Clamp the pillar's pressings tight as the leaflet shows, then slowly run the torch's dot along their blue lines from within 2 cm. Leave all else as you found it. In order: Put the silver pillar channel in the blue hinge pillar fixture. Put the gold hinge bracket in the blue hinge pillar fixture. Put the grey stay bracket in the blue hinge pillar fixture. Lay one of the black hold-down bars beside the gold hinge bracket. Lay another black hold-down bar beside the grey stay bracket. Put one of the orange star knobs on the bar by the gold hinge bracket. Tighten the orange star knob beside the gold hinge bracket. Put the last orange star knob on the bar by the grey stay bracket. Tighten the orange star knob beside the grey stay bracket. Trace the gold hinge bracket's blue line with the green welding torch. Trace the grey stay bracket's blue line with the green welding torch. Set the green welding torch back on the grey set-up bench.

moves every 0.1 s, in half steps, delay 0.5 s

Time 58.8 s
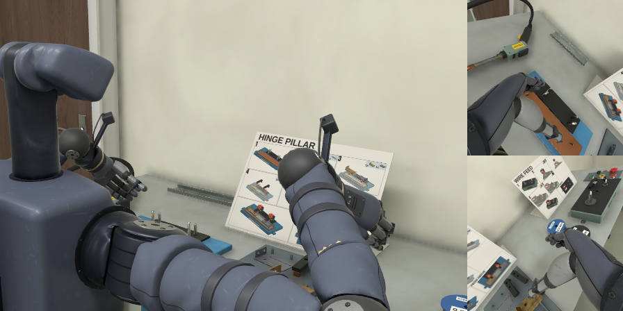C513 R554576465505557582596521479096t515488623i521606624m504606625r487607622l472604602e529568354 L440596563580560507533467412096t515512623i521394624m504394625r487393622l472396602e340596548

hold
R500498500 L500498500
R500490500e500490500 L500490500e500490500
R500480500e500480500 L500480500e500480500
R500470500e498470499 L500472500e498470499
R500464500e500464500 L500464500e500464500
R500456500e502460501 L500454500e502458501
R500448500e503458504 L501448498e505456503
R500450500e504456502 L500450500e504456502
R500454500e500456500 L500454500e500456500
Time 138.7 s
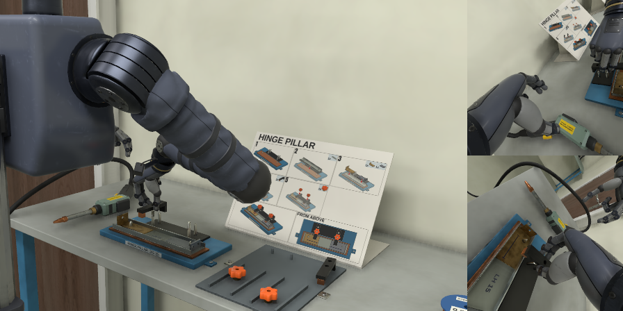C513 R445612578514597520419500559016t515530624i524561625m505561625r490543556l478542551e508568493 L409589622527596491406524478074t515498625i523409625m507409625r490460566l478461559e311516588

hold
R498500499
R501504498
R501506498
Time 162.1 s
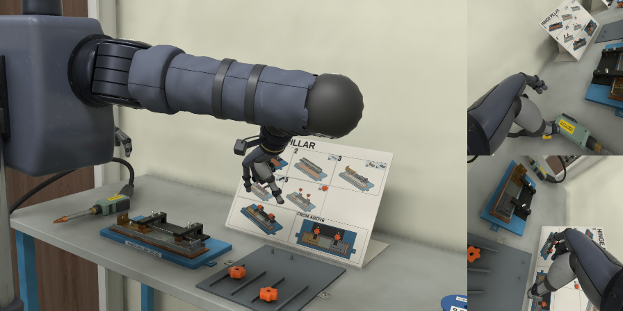C513 R517587528523597511440506579072t515487623i516606624m506544575r490540566l478540559e534521429 L409589622527596491406524478074t515498625i523409625m507409625r490460566l478461559e311516588

R477490470494486512500e497490489
R479492476496486512500e496496494
R482490482497488510500
R486492484497492510500
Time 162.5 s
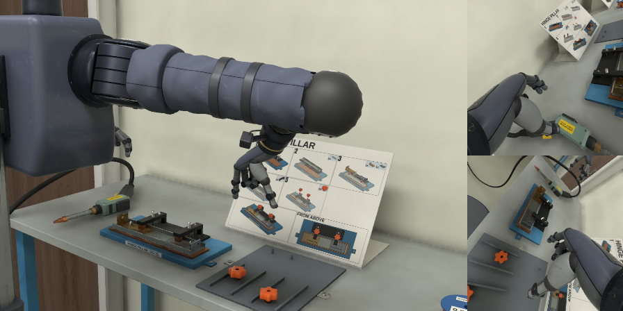C513 R511586518512599503428507569072t515487623i516606624m506544575r490540566l478540559e532519426 L409589622527596490406524478074t515498625i523409625m507409625r490460566l478461559e311516588

R489494490499494506500
R494496495500496504500
R497498496
hold
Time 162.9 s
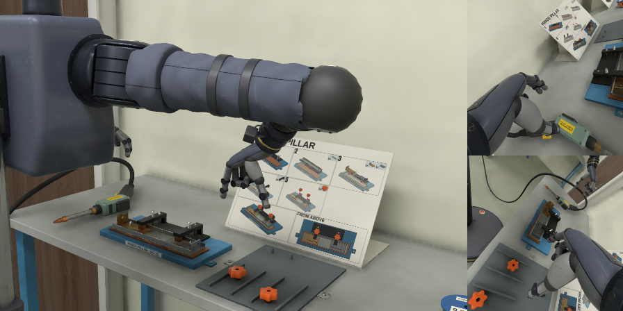C513 R506584513504600501421503561072t515487623i516606624m506544575r490540566l478540559e532518424 L409589622527596490406524478074t515498625i523409625m507409625r490460566l478461559e311516588

hold
hold
hold
hold
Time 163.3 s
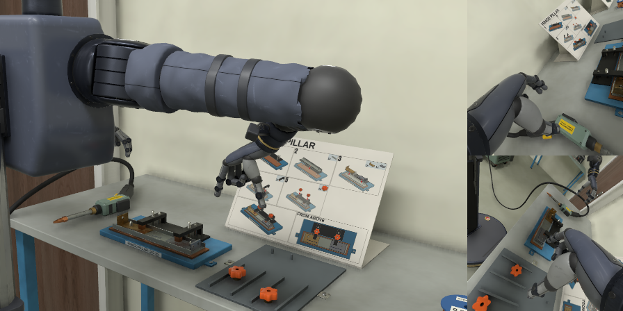C513 R504583511500600500419500559072t515487623i516606624m506544575r490540566l478540559e531518423 L409589622527596491406524478074t515498625i523409625m507409625r490460566l478461559e311516588

hold
R500516500t500512502i500488502
R500532500t500518502i500482502
R500546500t500517501i500484501
R500554500t500512500i500488500
R500558500t500513500i500489500
R498556499t500507500i500495500m500500499r500500499
R501556498t501516499i501487499m500500497r500500498l501500498
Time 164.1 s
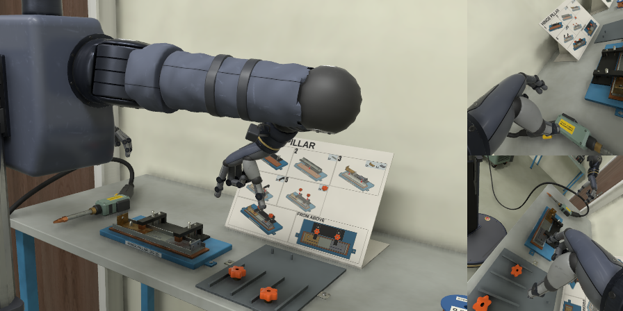C513 R504585511500600500419500559063t515493624i516598625m506544575r490540566l478540559e531519424 L409589622527596491406524478074t515498625i523409625m507409625r490460566l478461559e311516588

R501556498500498500500t500499500i500499500m499500500r500499500l501499500e506512519
R500556500t500510499i500488499m500500499r500500499l501500499
R500554500t499497500i499503500m500500502r500500501l500500501
R498546499l500500501
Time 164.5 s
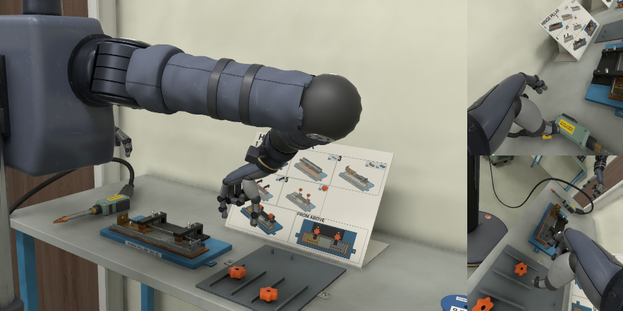C513 R504597511500600500419500559035t515512624i516581626m506544575r490540566l478540559e532523426 L409589622527596491406524478074t515498625i523409625m507409625r490460566l478461559e311516588

R500532500
R500516500
hold
R500500500
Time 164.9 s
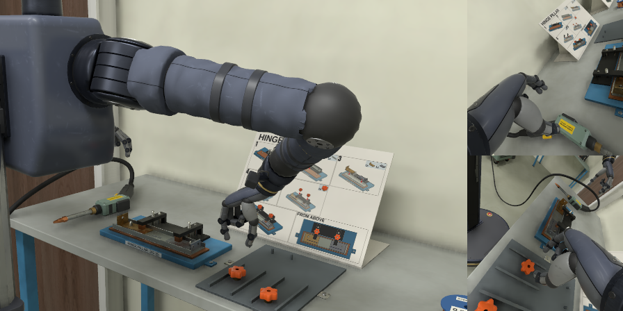C513 R504609511500600500418500558023t515520624i516572625m506543573r490540565l479539558e533526431 L409589622527596491406524478074t515498625i523409625m507409625r490460566l478461559e311516588

hold
hold
R500504500500506500500
R500510500500510500500
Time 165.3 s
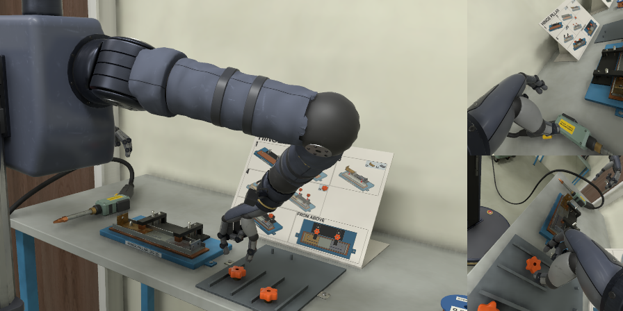C513 R504615511500600500418500558029t515517624i515577625m506544575r490540566l479539560e534528432 L409589622527596491406524478074t515498625i523409625m507409625r490460566l478461559e311516588

R499514497500514500500
R499516497501516498500
R499524497501512498500
R500532500500508500500
R500532500
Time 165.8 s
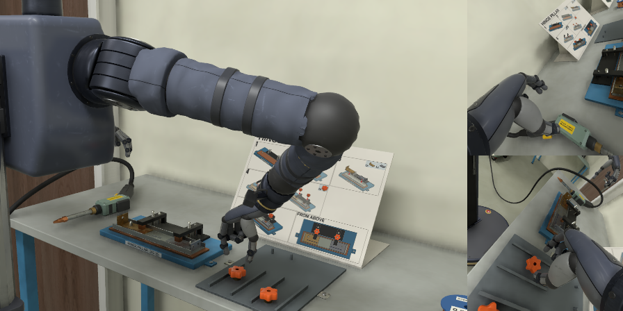C513 R504616511500600500421500561029t515517624i515577625m506544575r490540566l479539560e533529432 L409589622527596491406524478074t515498625i523409625m507409625r490460566l478461559e311516588

R500526500
R500516500
hold
hold
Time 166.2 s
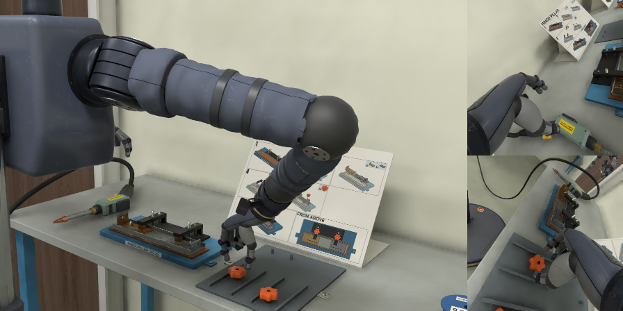C513 R504622511500600500427500568029t515517624i515577625m506544575r490540566l479539560e533530432 L409589622527596491406524478074t515498625i523409625m507409625r490460566l478461559e311516588

hold
Rt500505500i500496500
hold
Rt500505500i500496500
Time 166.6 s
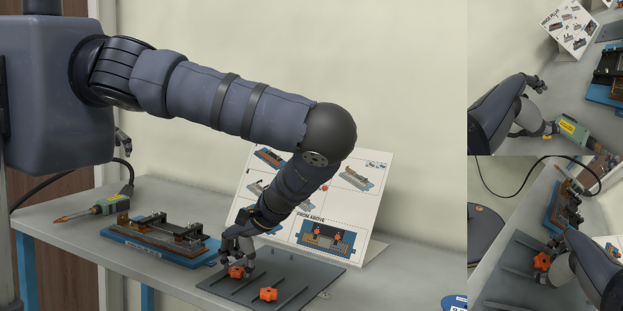C513 R504625511500600500427500568029t515517624i515577625m506544575r490540566l479539560e533532433 L409589622527596491406524478074t515498625i523409625m507409625r490460566l478461559e311516588

Rt500504500i500496500
Ri500496500
Rt500499500i499500500
Rt500505499i500495499m500500499r500500499l500500499
Rt501511498i501489498m500500497r500500497l500500497
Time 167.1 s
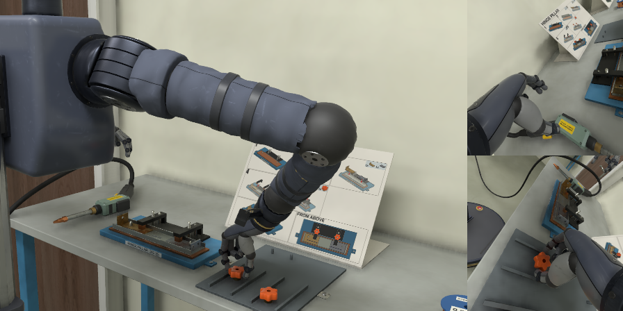C513 R504625511500600500427500568022t515521624i515574625m506544575r490540566l479539560e533532433 L409589622527596491406524478074t515498625i523409625m507409625r490460566l478461559e311516588

Rt501515497i502486497
Ri502486497m500500497r500500497l501500497
Rt501516497i501485497m500500497r500500497l501501498
Rt501516496i501484496m500500497l501501498
Ri502484496m500500497r500500497l500500498
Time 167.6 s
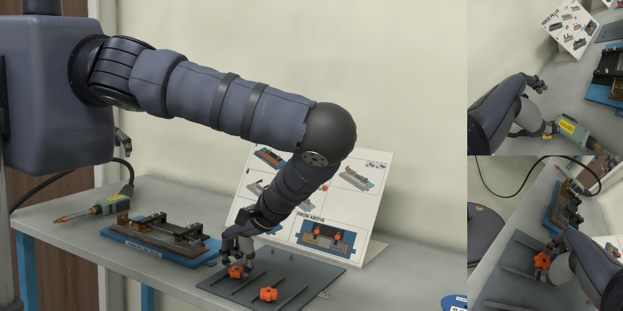C513 R504625511500600500427500568020t515523624i515572625m506543574r490540566l479539559e533532433 L409589622527596491406524478074t515498625i523409625m507409625r490460566l478461559e311516588

Rm500500497l500500498
Rt502516496i503483496m500500497r500500497l500500498
R500498500i502483496m500500497l500501498
R500494500
